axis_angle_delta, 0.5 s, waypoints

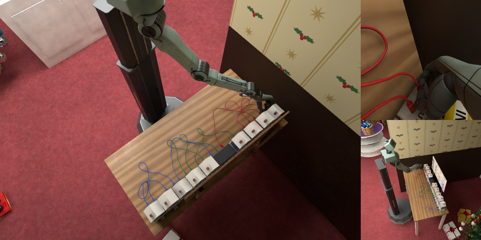R 726 291 32, 60 -33 -72, 26 94 -22, 0, tips 22 43 127, 29 69 131, 8 52 83, -13 49 74. Base. Camera 691 -550 1485, -26 28 -92, 80 60 -4

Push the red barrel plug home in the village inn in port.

position: 0.2 0.1 -0.1; rotation: -0.56 0.80 0.22 0.1; thumb: 0.2 1.4 -0.8; index: -0.1 -1.6 -1.0; middle: 0.0 0.0 -0.6; ring: 0.0 0.1 -0.5
base: 0.0 0.0 0.0
